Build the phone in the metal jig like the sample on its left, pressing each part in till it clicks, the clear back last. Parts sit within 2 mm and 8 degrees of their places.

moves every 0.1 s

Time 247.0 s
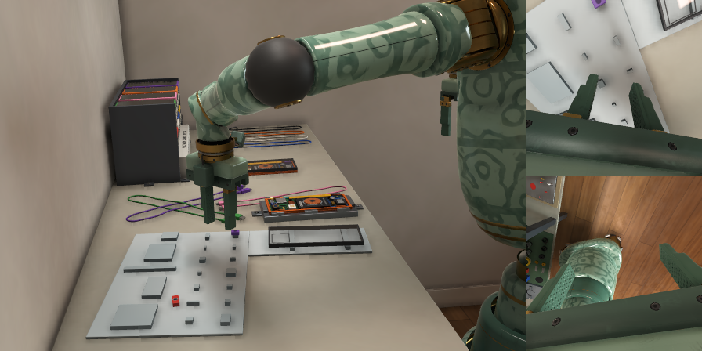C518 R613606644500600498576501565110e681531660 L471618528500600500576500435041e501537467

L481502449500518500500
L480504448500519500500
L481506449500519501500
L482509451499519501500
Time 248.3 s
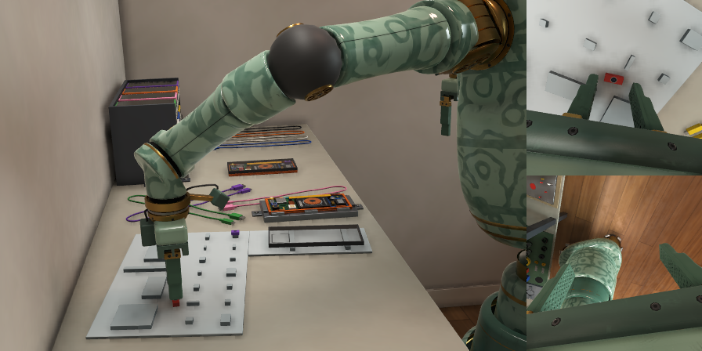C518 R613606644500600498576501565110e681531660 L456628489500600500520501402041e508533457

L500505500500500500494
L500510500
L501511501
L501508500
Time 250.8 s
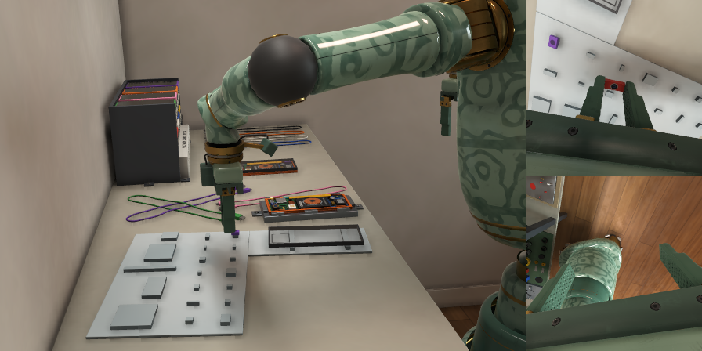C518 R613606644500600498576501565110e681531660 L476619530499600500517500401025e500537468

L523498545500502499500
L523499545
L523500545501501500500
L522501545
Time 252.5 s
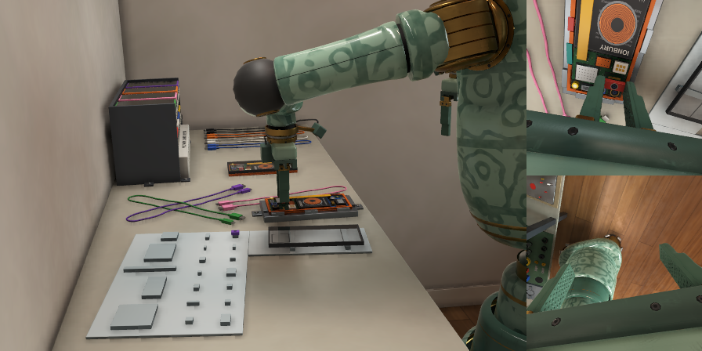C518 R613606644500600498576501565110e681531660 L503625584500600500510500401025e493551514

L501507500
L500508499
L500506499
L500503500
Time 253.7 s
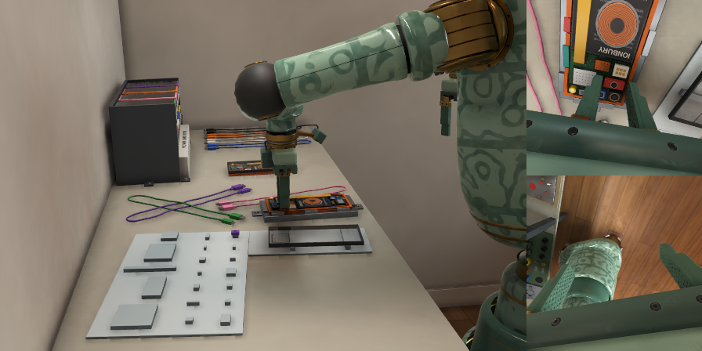C518 R613606644500600498576501565110e681531660 L503628584500600500510500401031e494552514

L501497500
L501499500
L501499500500500500469
hold
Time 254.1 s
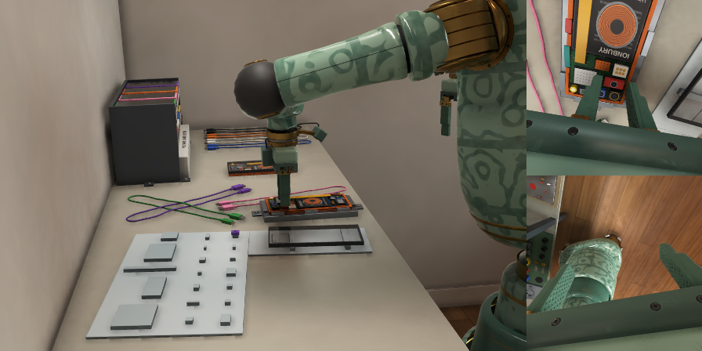C518 R613606644500600498576501565110e681531660 L503627584500600500510500401029e494552515

hold
hold
hold
L500502500
L500504500
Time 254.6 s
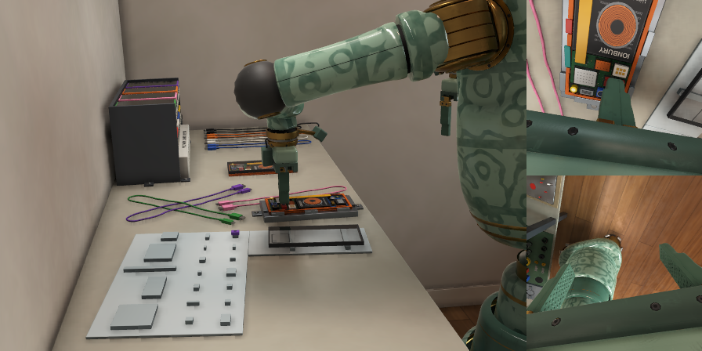C518 R613606644500600498576501565110e681531660 L503627584500600500510500401000e494552515

L501506499
L501507499
L500508499
L500510499500500500500
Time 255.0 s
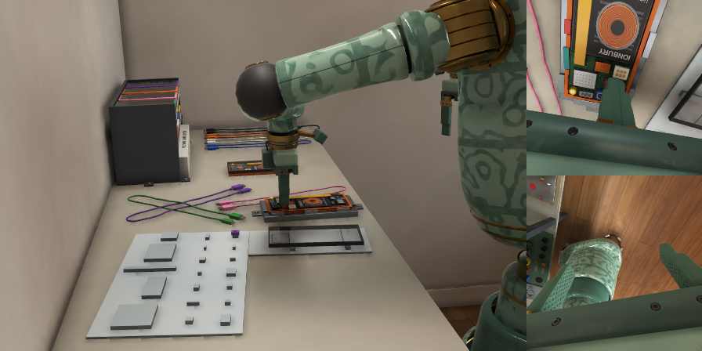C518 R613606644500600499576501565110e681531660 L503628584500600501510501401000e494553515

hold
hold
L500504499
L500498499e499495501
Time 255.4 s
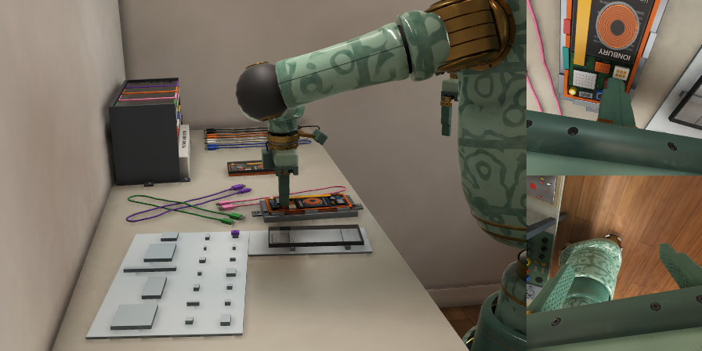C518 R613606644500600498576501565110e681532660 L503628584499600500510501401000e494553515

L501493499
L499488498
L492484489500501500500
L482481479500502500527
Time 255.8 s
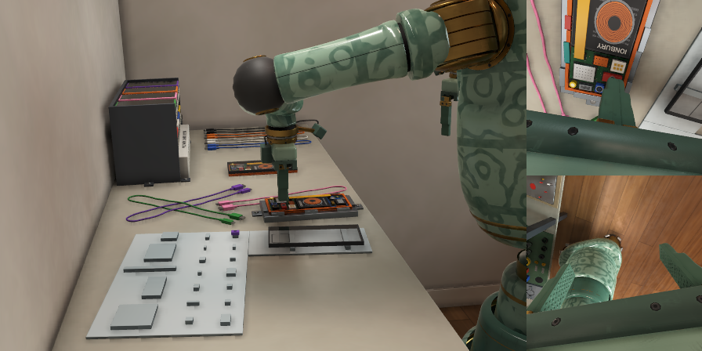C518 R613606644500600498576501565110e681531660 L502624582499600500510500400000e493549512

L474483470500503500500
L470486463500503500500
L468492460500503500500
L467500461500504500500
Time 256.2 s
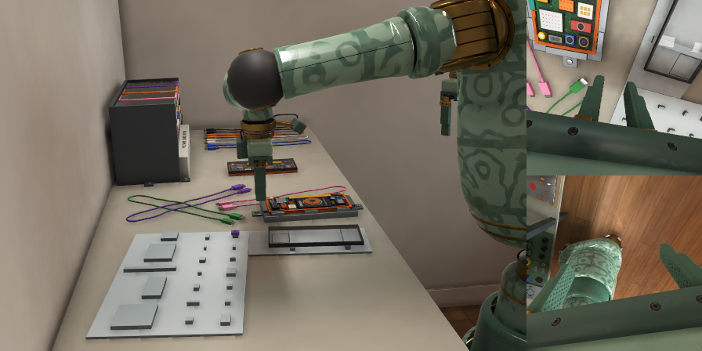C518 R613606644500600498576501565110e681531660 L489618567499600501505501400027e492545496

L471509465499504500500
L477514472499503500500
L485517482500503500500
L493516492500503500500
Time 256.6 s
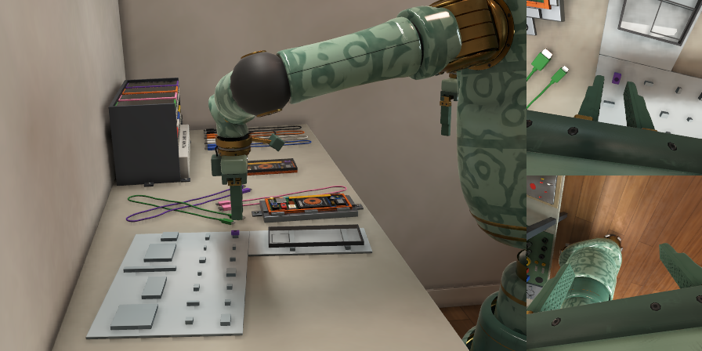C518 R613606644500600498576501565110e681531660 L479624555500600500500500400027e494545487

L498509497500502500500
L500502499
hold
hold
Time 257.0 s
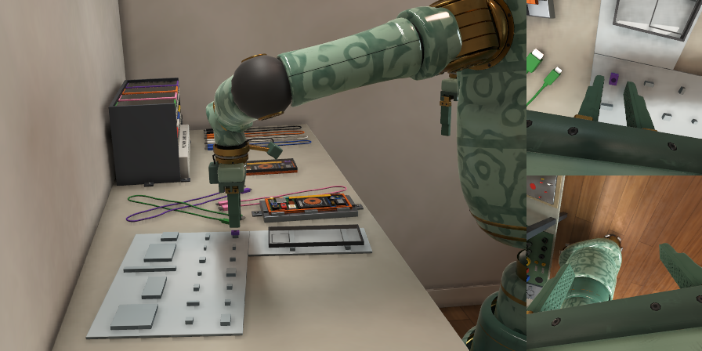C518 R613606644500600498576501565110e681531660 L478626554500600500498500400027e494546487

L500506500500500501494
L500511500
L500510500
L500507500
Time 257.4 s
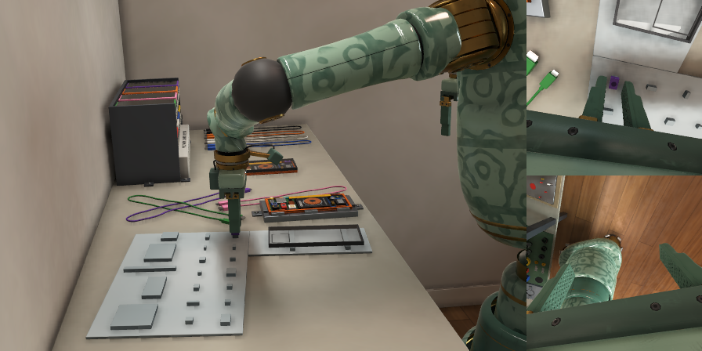C518 R613606644500600498576501565110e681531660 L478630554500600500498500400021e494547488

L501504500
hold
hold
L500500500500500500479
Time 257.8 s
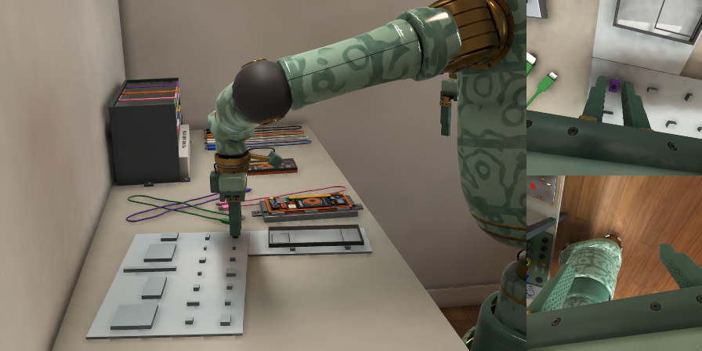C518 R613606644500600498576501565110e681531660 L478631554499600500498500400021e494548488

hold
hold
hold
L501498500
L504493503
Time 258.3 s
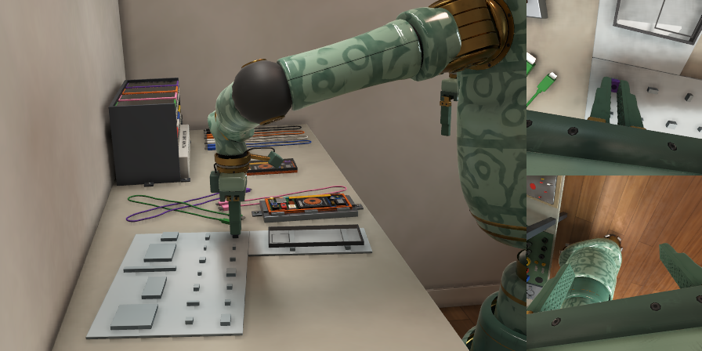C518 R613606644500600498576501565110e681531660 L478631554499600500498500400009e494548488

L509487507
L517483513500499500500
L524482519500498500500
L530483524500498500500e496496516
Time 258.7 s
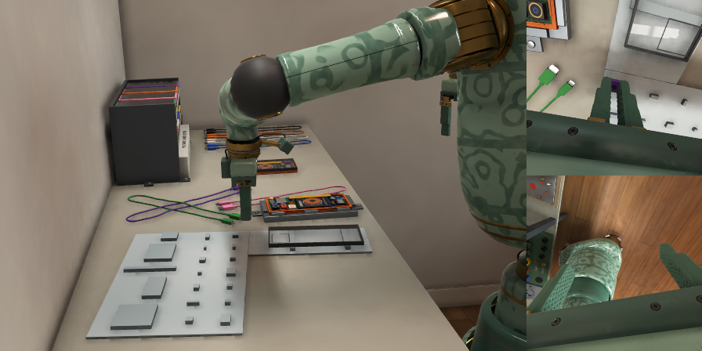C518 R613606644500600498576501565110e681531660 L485624560499600500499500400009e494546491

L535486527500498499500e495496523
L537489529500498499500
L537492530
L538494530500498500500
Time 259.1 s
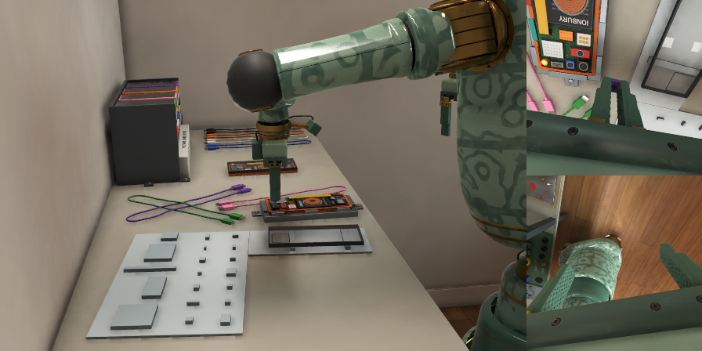C518 R613606644500600498576501565110e681532660 L500619572499600500502500400009e492546502

L538496530
L538499530500498499500
L537501529500498499500
L537502529500498500500
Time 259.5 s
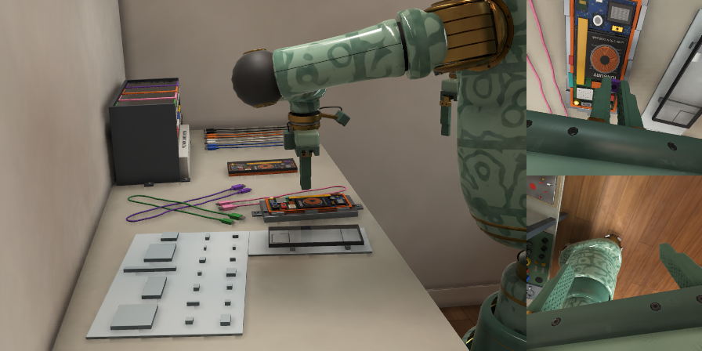C518 R613606644500600498576501565110e681532660 L517618586500600500505500400009e493548519

L537504529500498500500
L533507526501498500500
L528510522501498500500
L518511514501498500500
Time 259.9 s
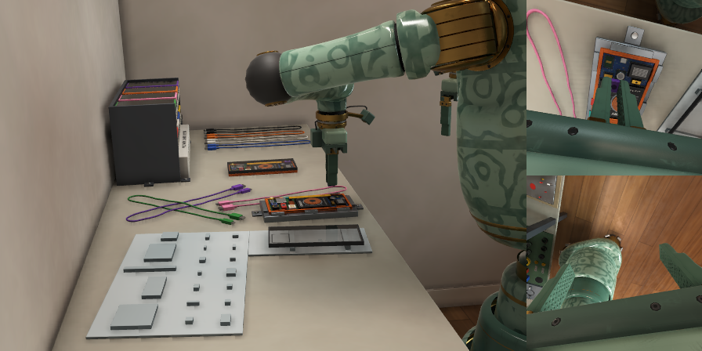C518 R613606644500600498576501565110e681532660 L531622597499600500509500400009e498551534

L510511508500498500500
L505507503
hold
hold
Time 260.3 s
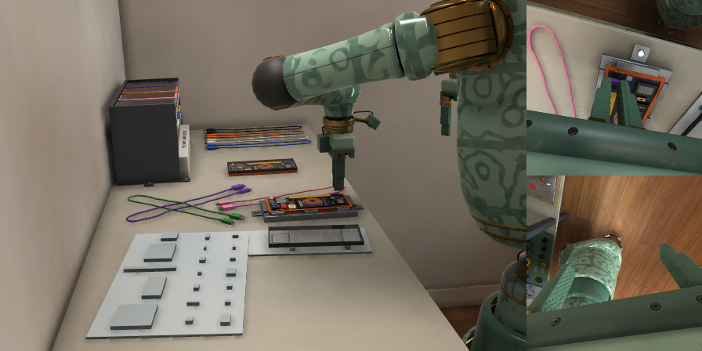C518 R613606644500600498576501565110e681532660 L534625600499600500510500401009e500553537

hold
hold
L500504500
L500508500
L500508500
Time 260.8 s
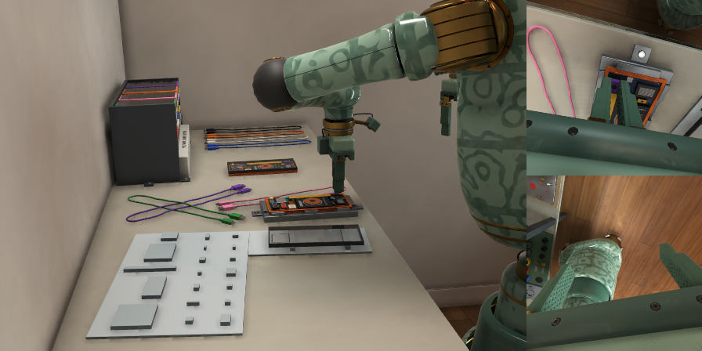C518 R613606644500600498576501565110e681532660 L534626600499600500510500401009e501554537

L500505500
L500504499
L500504499
L500504500
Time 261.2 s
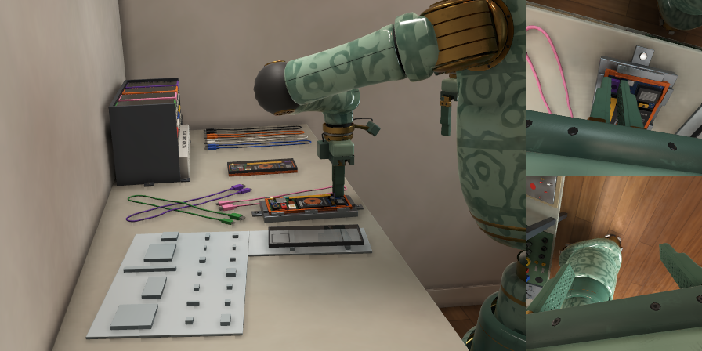C518 R613606644500600498576501565110e681532660 L534629600499600500510500401009e501556537

L500507500
L500510499
L500511499
L500512499
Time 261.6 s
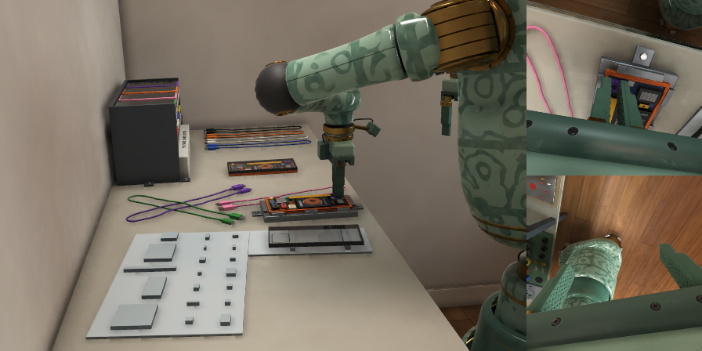C518 R613606644500600499576501565110e681532660 L534629600499600500510500401009e501556537

hold
hold
L500507499
L500502499500500500510
L500501499500500500506
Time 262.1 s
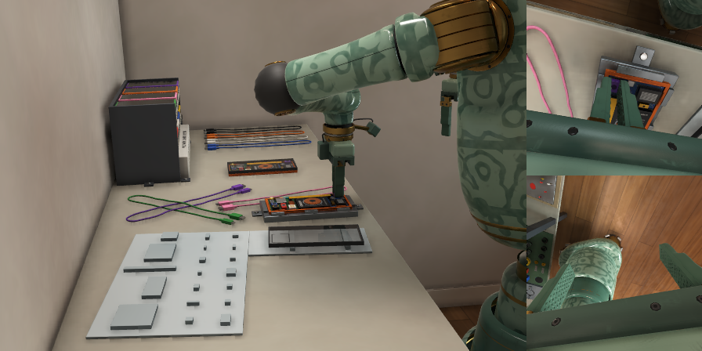C518 R613606644500600498576501565110e681532660 L534629600499600500510500401009e501556537

hold
hold
L501499500
L501494500
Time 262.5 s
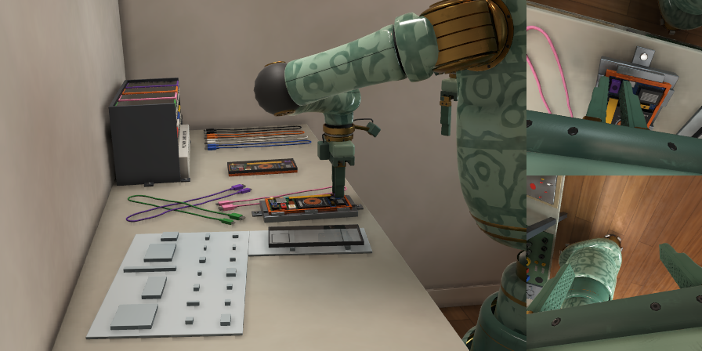C518 R613606644500600498576501565110e681532660 L534629600499600500510500401015e501556537

L499488498
L494485488
L489484476500501500540
L484485466500502500540
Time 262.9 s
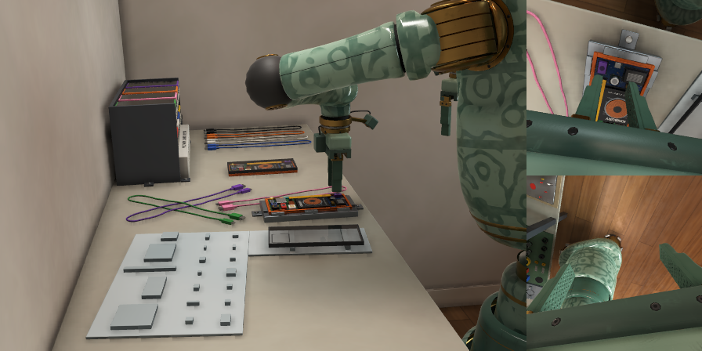C518 R613606644500600498576501565110e681532660 L531622592499600500509501400046e498552532

L482487460500502500540
L480489457500502500540
L480492456499502500536
L480495456499502500500
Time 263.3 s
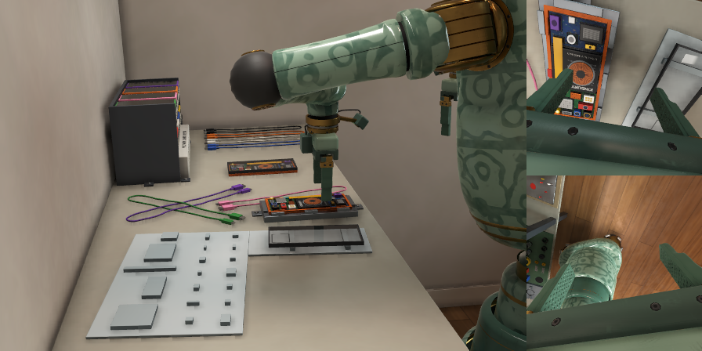C518 R613606644500600498576501565110e681532660 L522618574499600501506501400100e492548512

L479498455499502500500
L479502456499502500500
L480506456499502500500
L483510462499502500500
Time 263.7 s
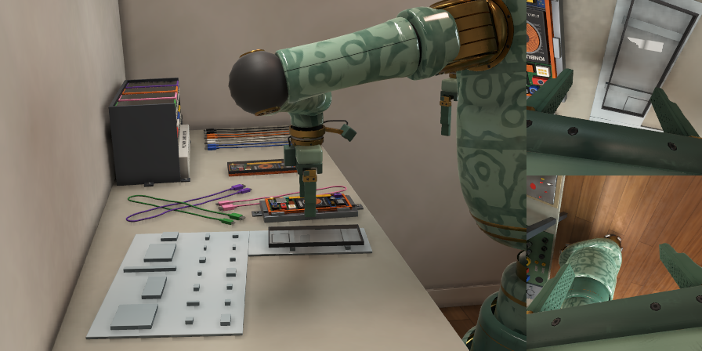C518 R613606644500600498576501565110e681532660 L513620555499600500503500400100e493545490

L486513469500502500500
L491515480500502500500
L495514490499502500500
L498508496
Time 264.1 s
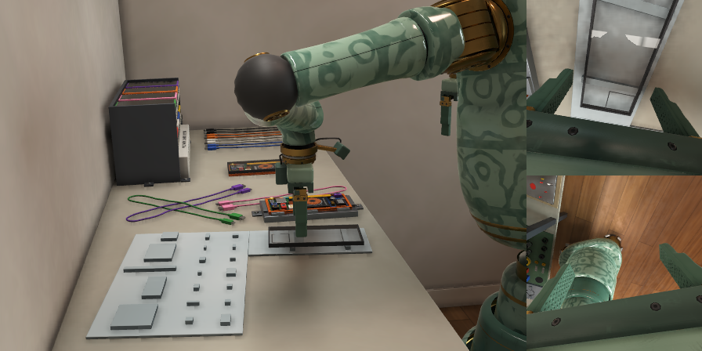C518 R613606644500600498576501565110e681532660 L510626547500600500500500400100e496545481

hold
hold
hold
L500506501501500500494
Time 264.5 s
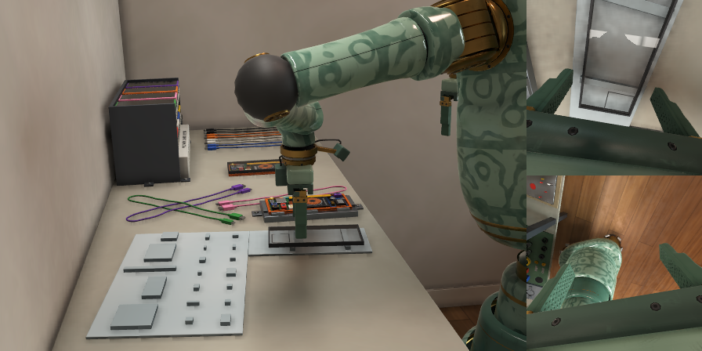C518 R613606644500600498576501565110e681532660 L509626547499600499500499400100e496545481

L500511500
L500512499
L500511500
L500507500
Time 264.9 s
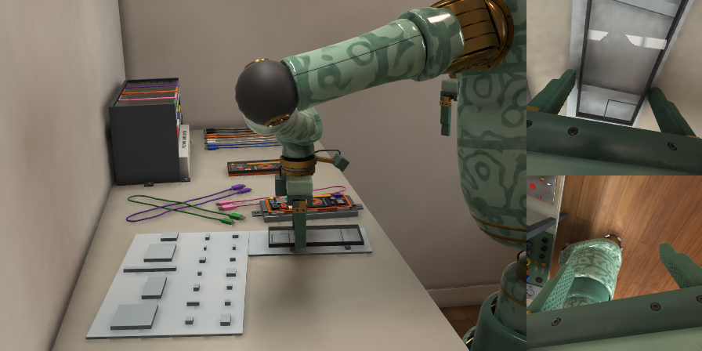C518 R613606644500600498576501565110e681532660 L509631547499600500500500400094e496547482

hold
hold
L501499500500500500484
hold
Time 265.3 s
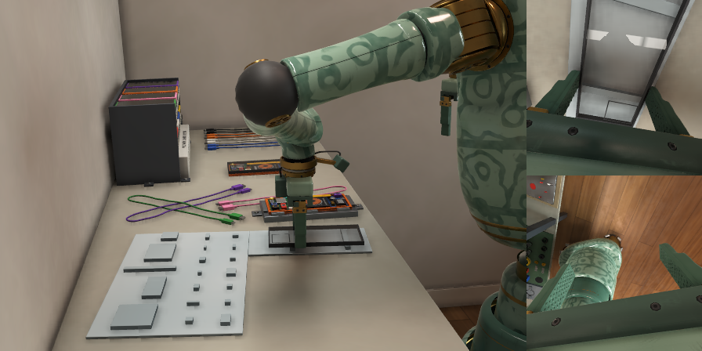C518 R613606644500600498576501565110e681532660 L509632547499600500500500400084e496547482

hold
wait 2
L500496500500500500490
L500491501
L500483508
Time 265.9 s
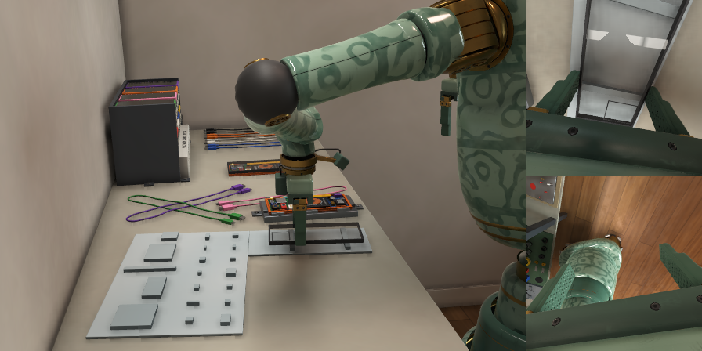C518 R613606644500600498576501565110e681532660 L509630547499600500500500400083e496547482

L500477517500499500500
L500477529500498500500e493495524
L499480538500498500500e492496535
L499486544500498500500
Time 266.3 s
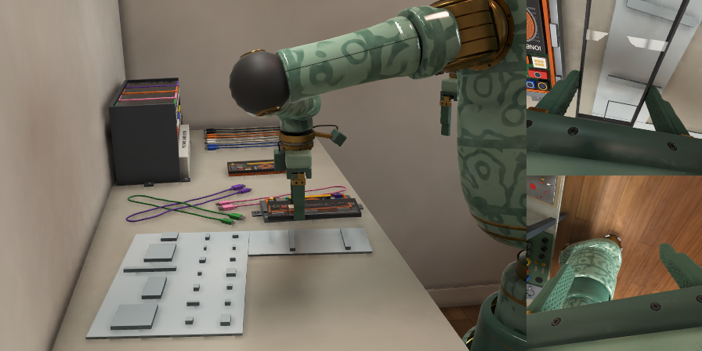C518 R613606644500600499576501565110e681531660 L509620559499600500502500400083e493545491

L500492545500498500500
L500497546501497500500
L500501545501497500500
L500507540501498500500
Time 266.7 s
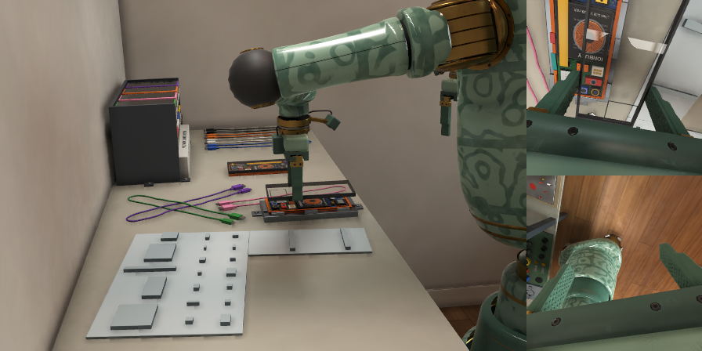C518 R613606644500600499576501565110e681531660 L509619580500600500506500400083e492547511

L500512533501498500500
L499514521501497501500
L500513510
L500508503500499500500
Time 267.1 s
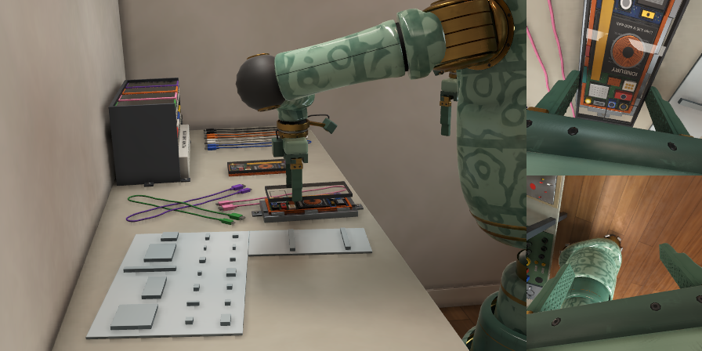C518 R613606644500600498576501565110e681531660 L509624590499600500509501400083e494550521

hold
hold
hold
L500504499
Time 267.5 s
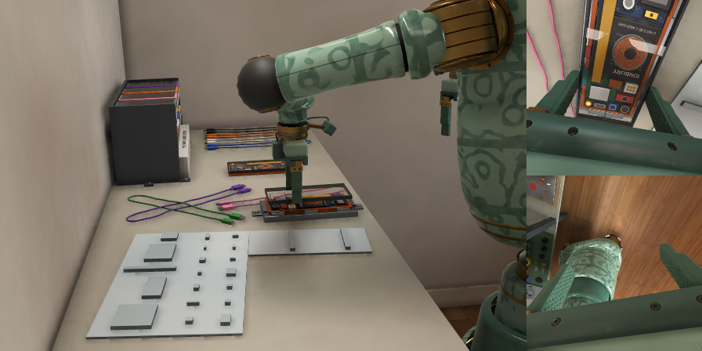C518 R613606644500600498576501565110e681531660 L509625590499600500510500400083e495551521

L500508499
L501508500
L501506500
L500504499
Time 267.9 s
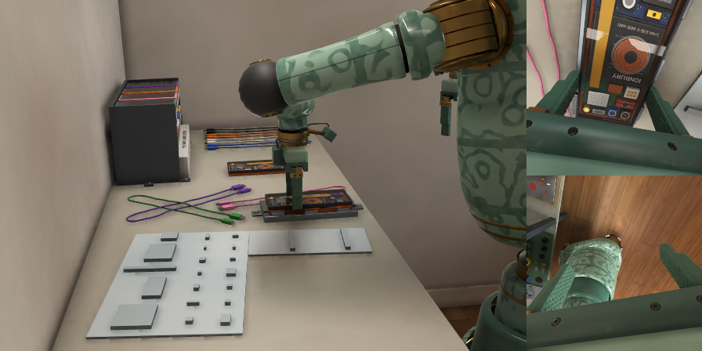C518 R613606644500600498576501565110e681531660 L509629590499600500510500400083e495553522

hold
L500500500
L500500500500500500510
L500500500500500500508
hold
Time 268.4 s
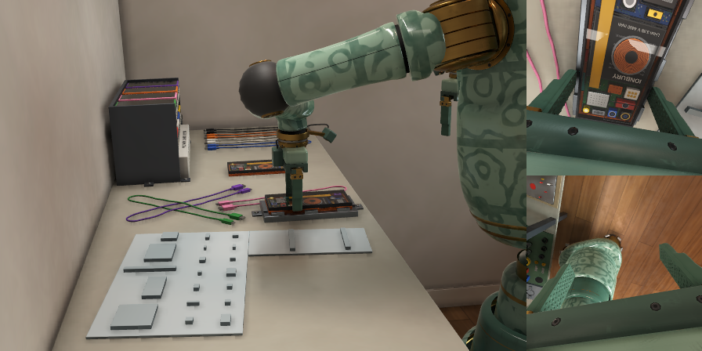C518 R613606644500600498576501565110e681531660 L509629590499600500510500400092e495553522

hold
L501499499
L501494499
L502490500
L514492501
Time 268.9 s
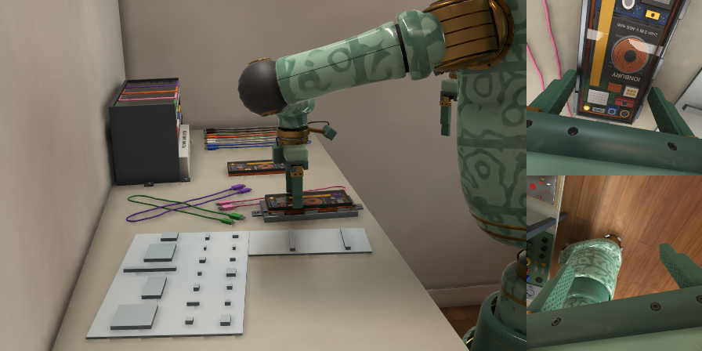C518 R613606644500600498576501565110e681531660 L509627590499600500510500400091e495552521

L525496502
L519499502
L507499501
hold
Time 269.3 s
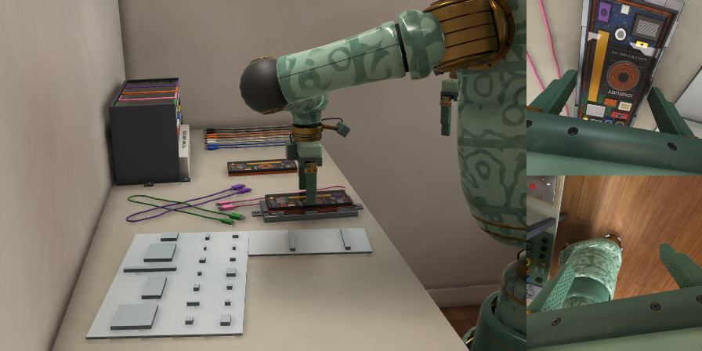C518 R613606644500600498576501565110e681531660 L516626591499600500510500400091e496552523

L500500499500500500460
L500500499500500500460
L500500500500500500460
L500499500500500500470
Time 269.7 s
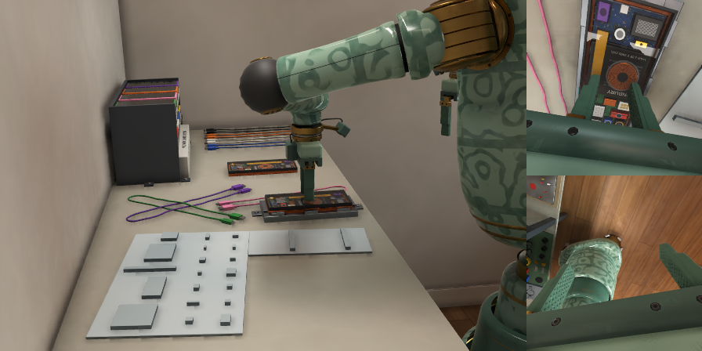C518 R613606644500600498576501565110e681531660 L516626591499600500510500400031e496552523

hold
hold
hold
L501502500
L501504500
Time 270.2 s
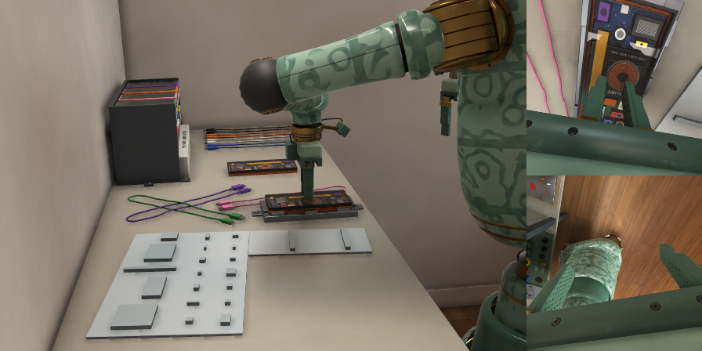C518 R613606644500600498576501565110e681531660 L516627591499600500510500400021e496552524

L500506499
L500508499
L500510499
L500512499
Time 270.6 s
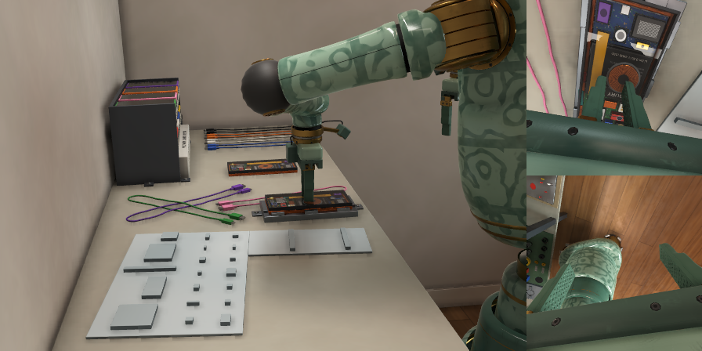C518 R613605644500600499576501565110e681531660 L516627591499600500510501400022e496553524

L500513499
hold
hold
hold
L500505499
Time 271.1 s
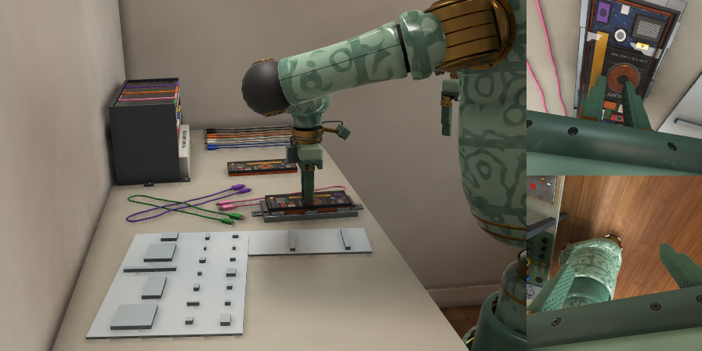C518 R614606644500600499576501565110e681531660 L516628591499600500510500400022e496553524

L500499499
L500494499
L500487500501500500540
L501476500501500500540
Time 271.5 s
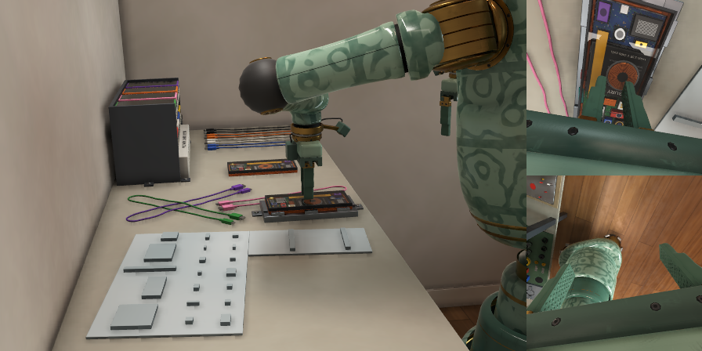C518 R613606644500600498576501565110e681531660 L516626591499600500510500400021e495552523

L501466500500501500540
L500457500500500500540
L500453500500500500540
L500462499499500500517
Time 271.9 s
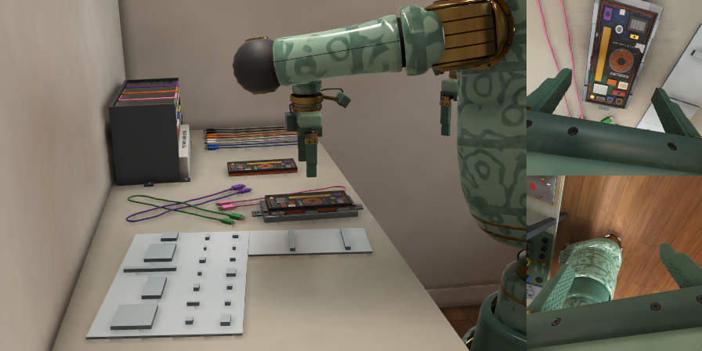C518 R613606644500600498576501565110e681531660 L516607591499600501510501400104e493542522

L500476499
L500489500
hold
hold
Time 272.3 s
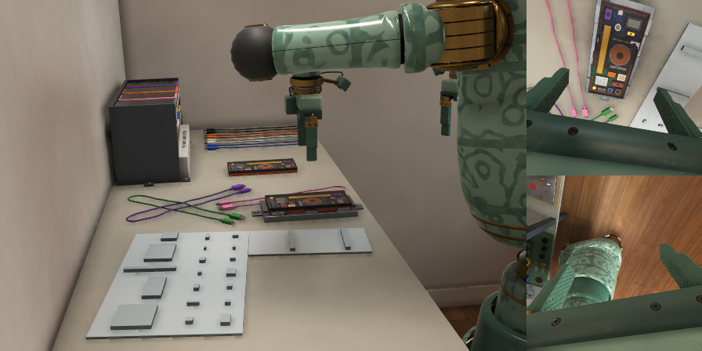C518 R613606644500600498576501565110e681531660 L516601591499600500510500400110e493538522

hold
hold
hold
hold
